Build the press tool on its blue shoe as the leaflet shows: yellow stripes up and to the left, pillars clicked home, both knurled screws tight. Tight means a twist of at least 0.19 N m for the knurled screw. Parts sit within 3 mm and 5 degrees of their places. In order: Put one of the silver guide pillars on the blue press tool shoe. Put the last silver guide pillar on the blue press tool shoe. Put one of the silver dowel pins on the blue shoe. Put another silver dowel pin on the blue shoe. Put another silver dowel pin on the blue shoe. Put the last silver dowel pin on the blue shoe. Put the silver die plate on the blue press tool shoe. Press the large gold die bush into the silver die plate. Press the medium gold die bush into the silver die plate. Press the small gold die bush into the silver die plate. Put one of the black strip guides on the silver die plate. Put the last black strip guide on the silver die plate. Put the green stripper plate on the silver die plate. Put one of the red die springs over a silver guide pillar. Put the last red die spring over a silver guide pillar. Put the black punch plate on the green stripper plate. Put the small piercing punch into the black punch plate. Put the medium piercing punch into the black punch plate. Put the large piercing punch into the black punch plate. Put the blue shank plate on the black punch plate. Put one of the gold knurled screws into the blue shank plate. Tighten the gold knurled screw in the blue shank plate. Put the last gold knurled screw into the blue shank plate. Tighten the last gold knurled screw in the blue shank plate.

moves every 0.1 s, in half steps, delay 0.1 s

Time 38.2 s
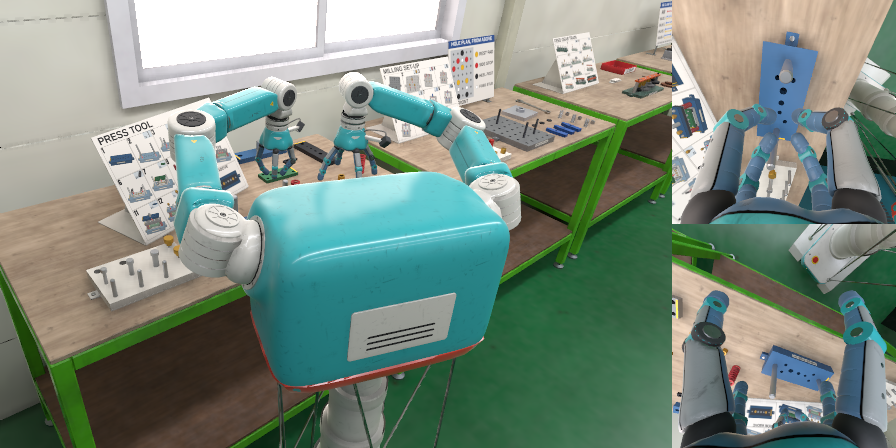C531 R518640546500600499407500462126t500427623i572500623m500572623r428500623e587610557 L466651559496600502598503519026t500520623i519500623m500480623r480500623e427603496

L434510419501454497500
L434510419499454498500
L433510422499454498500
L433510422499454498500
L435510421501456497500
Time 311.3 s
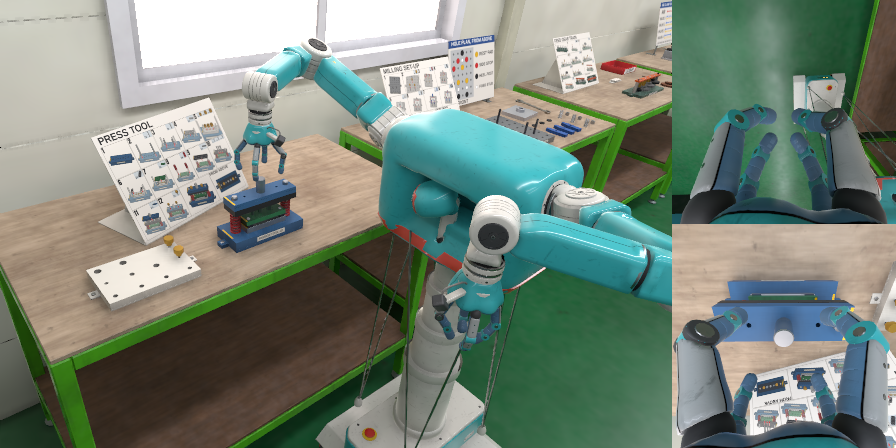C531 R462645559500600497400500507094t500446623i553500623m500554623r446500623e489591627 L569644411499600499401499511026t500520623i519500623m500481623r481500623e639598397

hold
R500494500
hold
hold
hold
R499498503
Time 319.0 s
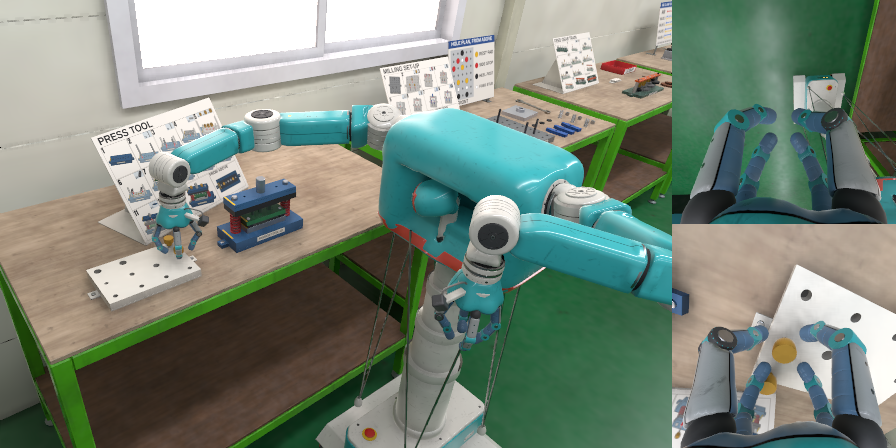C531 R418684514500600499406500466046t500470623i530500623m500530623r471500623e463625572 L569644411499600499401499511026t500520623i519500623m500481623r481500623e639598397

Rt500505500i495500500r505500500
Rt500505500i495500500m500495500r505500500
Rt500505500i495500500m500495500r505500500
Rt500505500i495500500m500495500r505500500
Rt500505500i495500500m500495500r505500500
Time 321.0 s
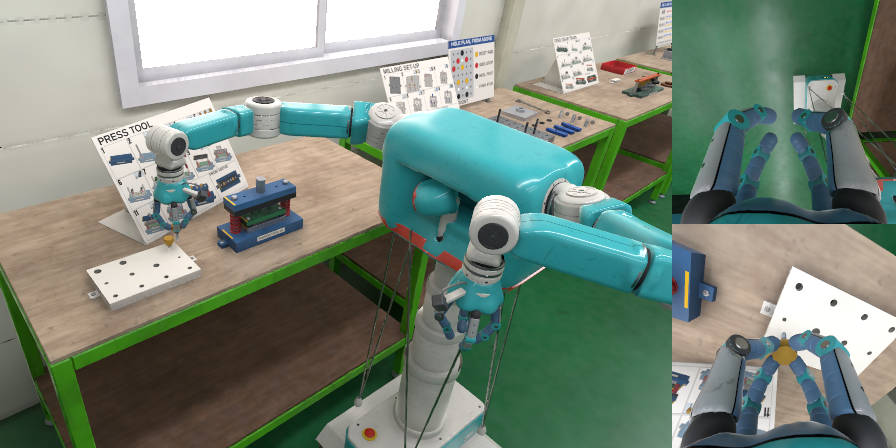C531 R419662514500600499406500466017t500485622i516500623m500516622r485500622e463614573 L569644411499600499401500511026t500520623i519500623m500481623r481500623e639598397

R545418546m500464470r535500471
R562444566t500526482
R571466575499502498500
R576476578
R577478580e535468600
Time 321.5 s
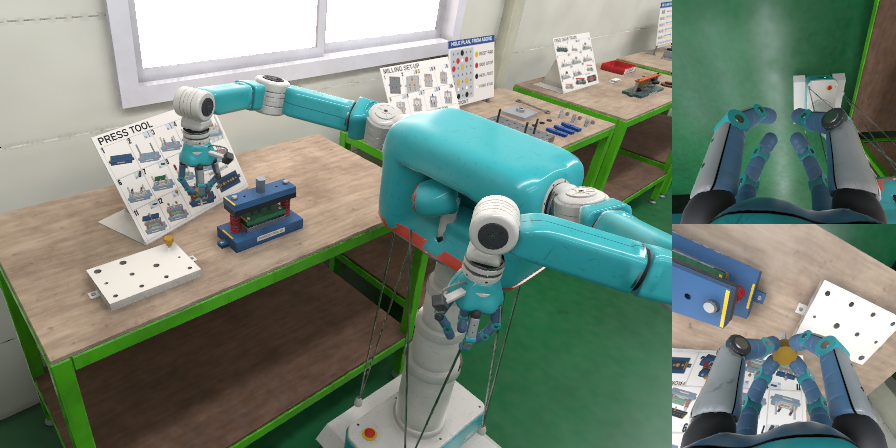C531 R433649529500600499406500466017t500486622i516500623m500516622r485500622e464608591 L569644411499600499401499511026t500520623i519500623m500481623r481500623e639598397

R576480578e542466596
R573482573499502498500
R561490562
R545504546
R525518523
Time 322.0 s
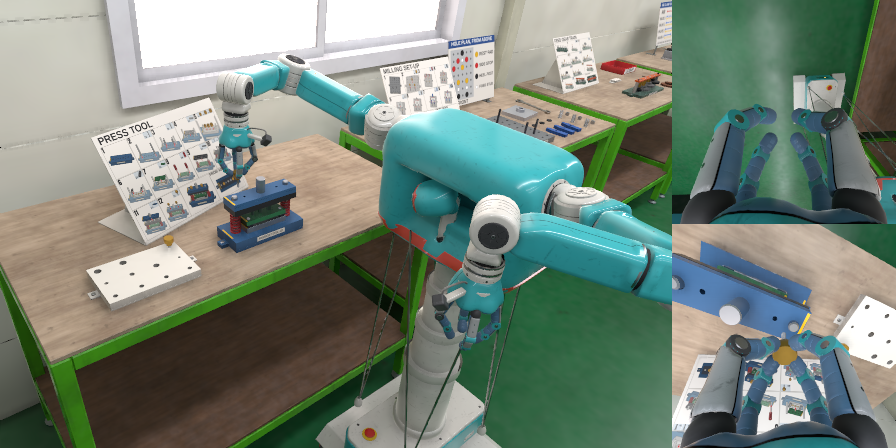C531 R452646549501600498406500467017t500486622i516500623m500516622r485500622e477599618 L569644411499600499401499511026t500520623i519500623m500481623r481500623e639598397

R509526508
R501520502
hold
hold
hold
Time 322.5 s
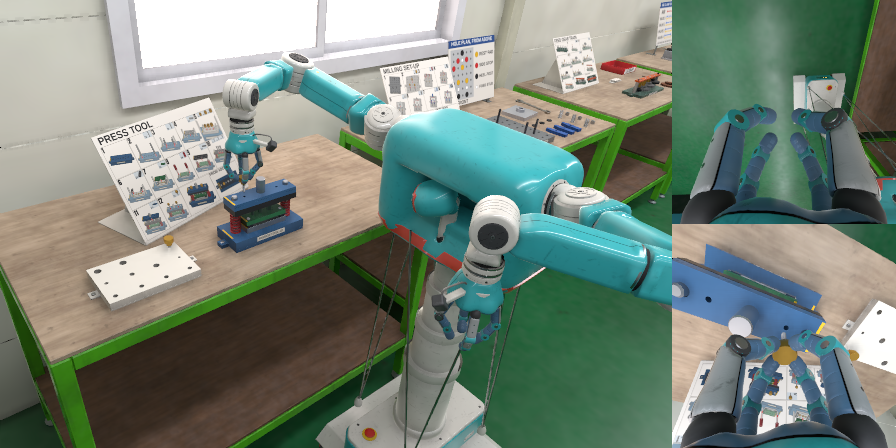C531 R453650550501600498406501467017t500486622i516500623m500516622r485500622e478600619 L569644411499600499401499511026t500520623i519500623m500481623r481500623e639598397

R502502499498500501500
R502508499496498501500
R502510499496498501500
R504510499496498501500
R502510499
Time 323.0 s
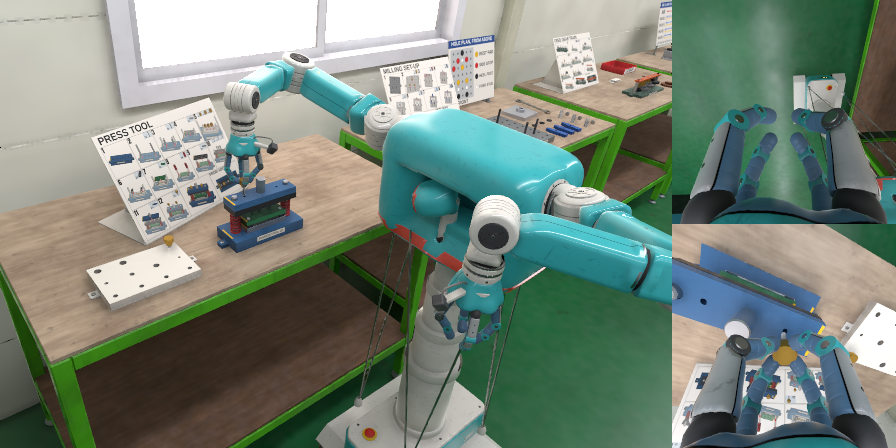C531 R453652549501600496406499466017t500486622i516500623m500516622r485500622e478600620 L569644411499600499401499511026t500520623i519500623m500481623r481500623e639598397

R500510500
R500506500
hold
R503498501
hold
hold
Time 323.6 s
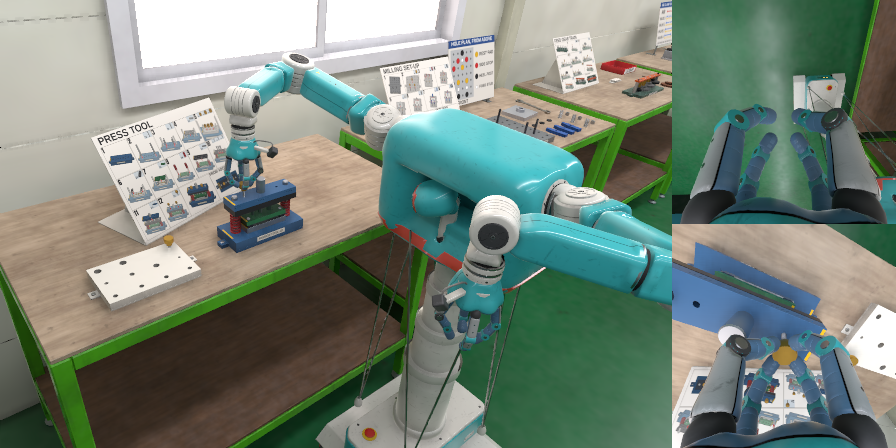C531 R453654549500600495406499466017t500486622i516500623m500516622r485500622e478600620 L569644411499600499401499511026t500520623i519500623m500481623r481500623e639598397

R501506502
R501514502
R503516501
R500516500500506500500
R500510500499544498500
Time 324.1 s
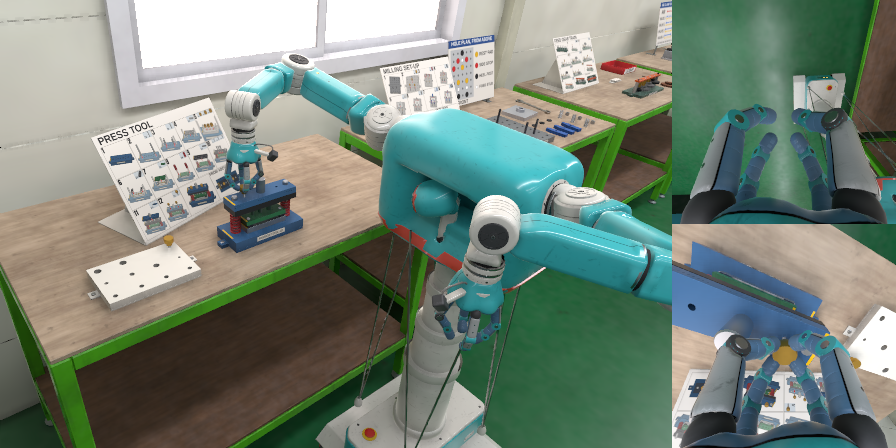C531 R453657549501600495406499466017t500486622i516500623m500516622r485500622e478601621 L569644411499600499401499511026t500520623i519500623m500481623r481500623e639598397

R499502503499584498500
R497502503499604496500
R497502503499602496500
R499502503499564496500
R499502503499522498500
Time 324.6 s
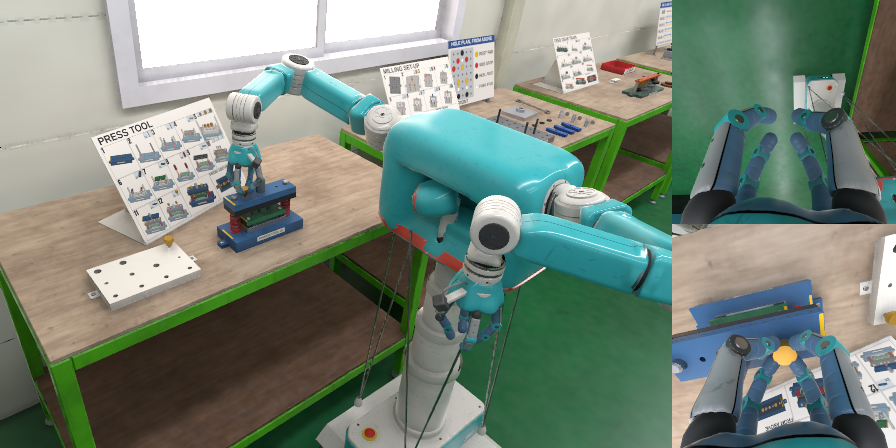C531 R453658549500600495408502539017t500485622i516500623m500516622r485500622e478601621 L569644411499600499401499511026t500520623i519500623m500481623r481500623e639598397

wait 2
Rt500514492i478500487m501479488r520500488
Rt500499500i499500500m500499500r501500500
Rt500499500i501500500m500501500r499500500
Rt500498500i502500500m500502500r498500500
Rt500498500i502500500m500503500r497500500
hold
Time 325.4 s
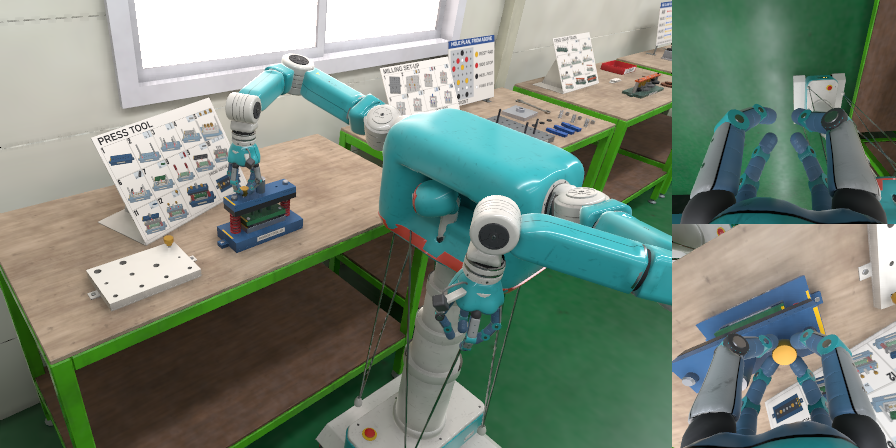C531 R453658549501600495410503543022t500482623i519500623m500518622r483500622e478601621 L569644411499600499401499511026t500520623i519500623m500481623r481500623e639598397

Rm500501500
Rt500499499i501500499
R501492502
R501482502
R500474500t500501500
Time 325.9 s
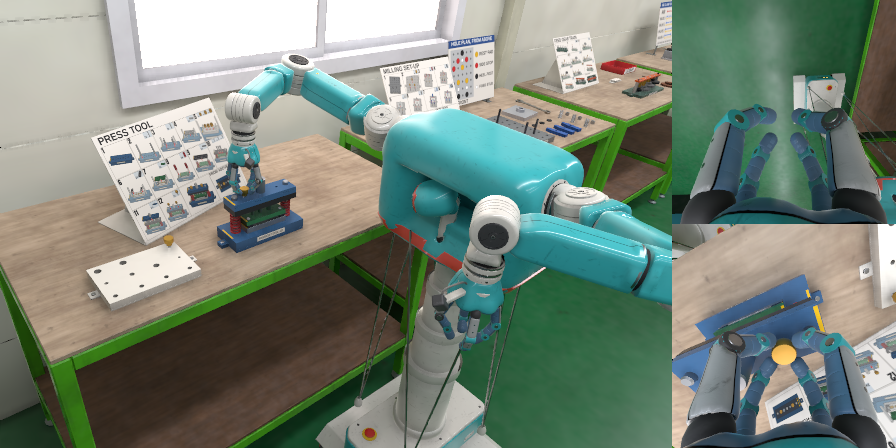C531 R453657549501600494410503543026t500480622i520500622m500519622r481500622e478601621 L569644411499600499401499511026t500520623i519500623m500481623r481500623e639598397

R500472500
R503480501t500500501i501500501m500501500r499500500
R503488501t500498501r498500501
Rm500502501
hold
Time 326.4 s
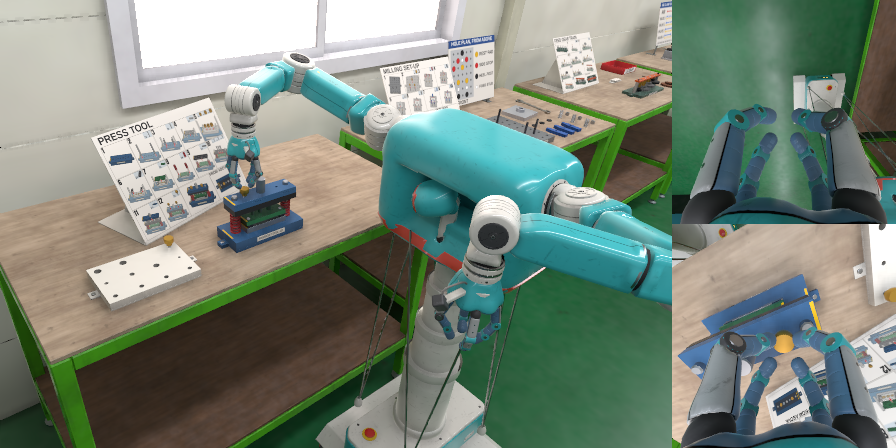C531 R453653549501600495410503543028t500479623i521500623m500521623r479500623e479600621 L569644411499600499401499511026t500520623i519500623m500481623r481500623e639598397

Rr499500500
hold
hold
R500500500
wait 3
R502498499504502499500t500508500i491500500m500491500r508500500
R504498499508494497500t500505499i495500498m500495498r505500498
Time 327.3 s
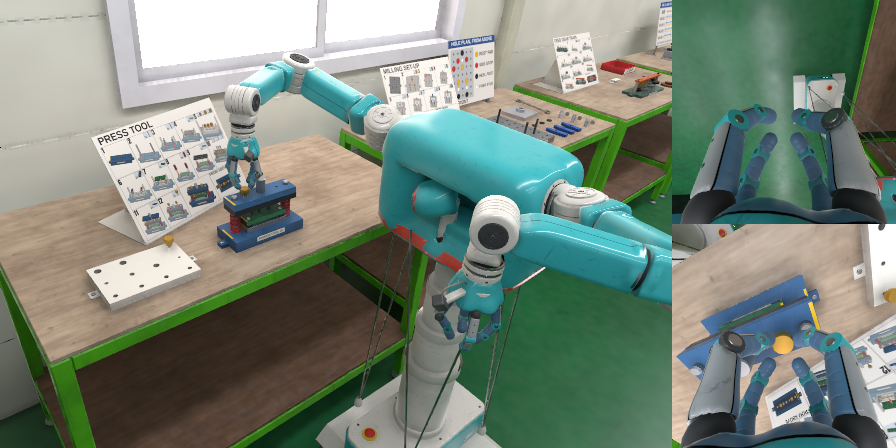C531 R453653549501600495410503543029t500479623i521500623m500521623r479500623e478600620 L569644411499600499401499511026t500520623i519500623m500481623r481500623e639598397

R502496499506454500500t500512495i482500491m500481491r518500492
R500496500503410501500t500504500i495500500m500494500r505500500
R503498501500392500500i499500502m500499502r501500502e499498498
R503498501498388501500t500499503i503500504m500502504r498500504
R500498500498388501500t500501499i498500499m500498499r502500499
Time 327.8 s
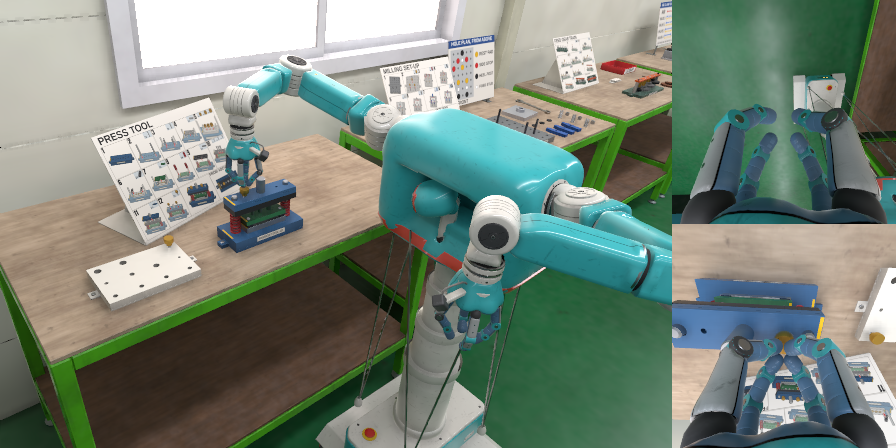C531 R453653549502600499401502489008t500488622i511500622m500510622r489500622e477601618 L569644411499600499401499511026t500520623i519500623m500481623r481500623e639598397

R501498502500388500500t500513493i481500489m500481489r518500489
R501498502500388500500t500502500i498500500m500499500r502500500
R502498499498388501500t500505498i492500496m500492496r508500496
R502496499498388501500t500499501i500500501m500499500r500500501
R503496501498388501500t500497501i503500501m500502501r497500501
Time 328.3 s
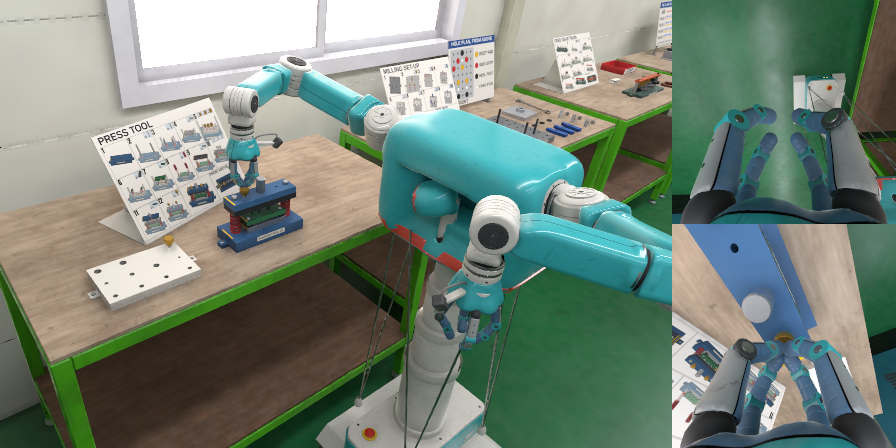C531 R453653549502600498470499405002t500492621i507500621m500507621r493500621e477602619 L569644411499600499401499511026t500520623i519500623m500481623r481500623e639598397

R501498502499386503500t500501500i499500500m500498499r501500500
R501498502499386503500t500504498i494500497m500494497r505500497e502494499
R501498502500386500500t500509495i487500492m500487492r513500492
R502496499498388501500t500510495i485500491m500485491r515500492
R502498499498388501500t500503499i495500497m500494497r505500498
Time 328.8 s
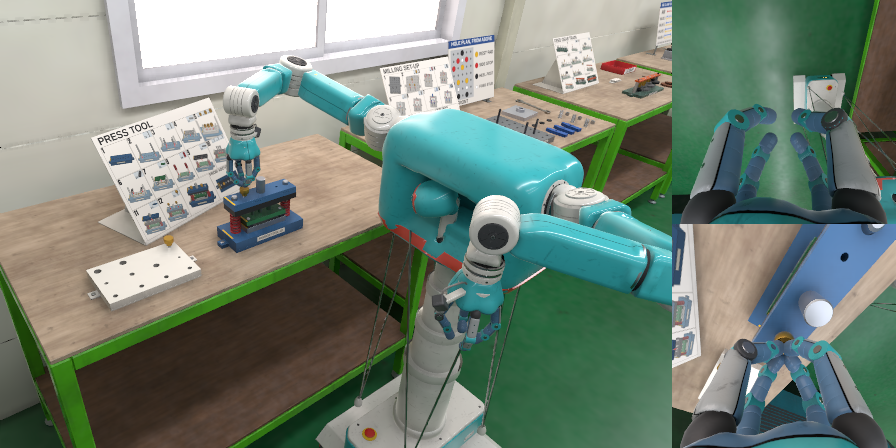C531 R453653549502600499569498427000t500493621i507500621m500507621r493500620e477602619 L569644411499600499401499511026t500520623i519500623m500481623r481500623e639598397

R501498502499388503500t500499501i499500500m500499500r500500501
R501498502499386503500t500497502i503500502m500503502r497500502
R501496502500388500500
R503498501500388500500i502500501m500502501
R502498499498386501500
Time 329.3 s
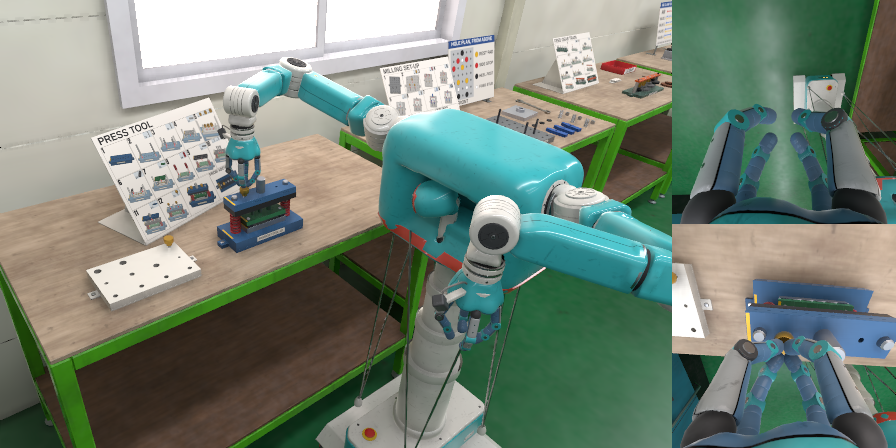C531 R453653549502600499597498524005t500490623i509500623m500509623r491500623e476603619 L569644411499600499401499511026t500520623i519500623m500481623r481500623e639598397

R500498500498388501500
R501498502499396503500
R501510502499436503500
R501518502500486500500
R503514501500546500500e499498498
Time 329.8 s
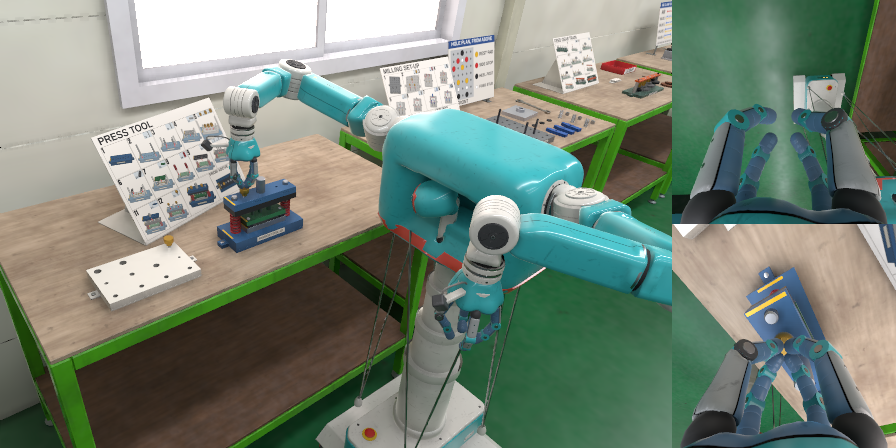C531 R453655549501600498550501587006t500490623i510500623m500510623r491500623e476605619 L569644411499600499401499511026t500520623i519500623m500481623r481500623e639598397

R503512501501594497500e499496498
R503512501501616497500e499498498
R503512501501620497500e499500498
R502512499501622497500i500500501r499500501e499498498
R500510500501624496500e500498500
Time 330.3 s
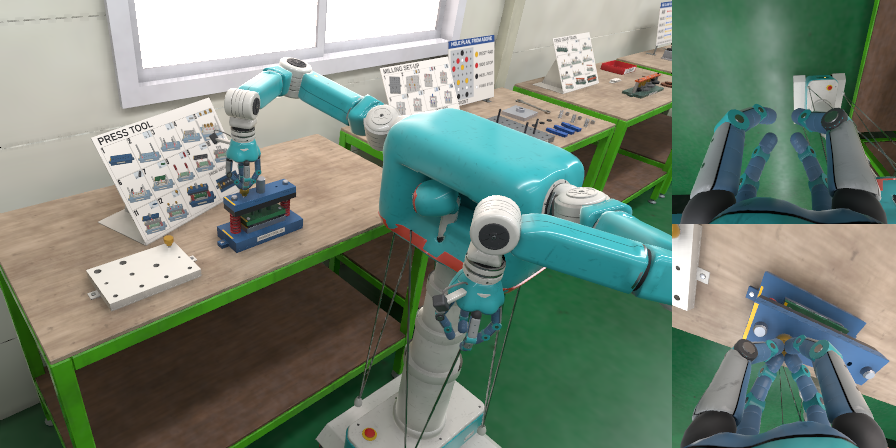C531 R453655549500600498599500516005t500490623i510500623m500510623r491500623e477603619 L569644411499600499401499511026t500520623i519500623m500481623r481500623e639598397

R500510500501622496500e501500502
R502512499501622497500m500501501r498500501e498506501
R502512499501622497500t500499501e497506499
R500512500501622497500
R500512500501622497500
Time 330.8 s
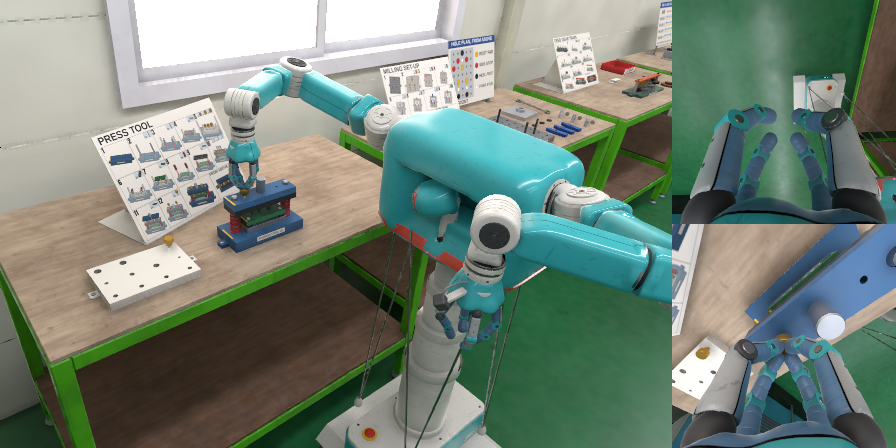C531 R453655549501600498556498417005t500491623i510500623m500509623r491500623e477603619 L569644411499600499401499511026t500520623i519500623m500481623r481500623e639598397

R500512500501620497500t500498501
R500512500499622498500r497500501
R500512500499622498500m500502501
R500512500501620497500
R500510500501622497500e499498496
